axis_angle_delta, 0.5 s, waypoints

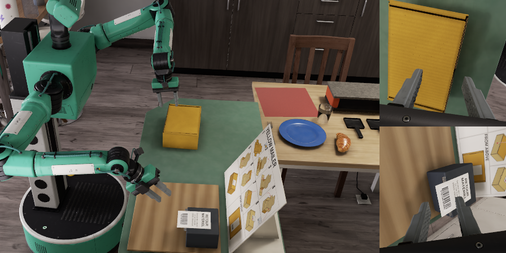R 577 -586 164, 67 11 -73, 73 5 68, 36. L 519 -31 175, 16 1 -99, -99 -2 -16, 57. Base. Camera 731 -1632 1208, -6 81 -58, 99 10 4

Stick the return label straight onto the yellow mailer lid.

right position: -0.4 -2.0 -0.2; rotation: -0.59 -0.72 -0.37 3.4
left position: 0.0 0.0 0.0
base: 0.0 0.0 0.0
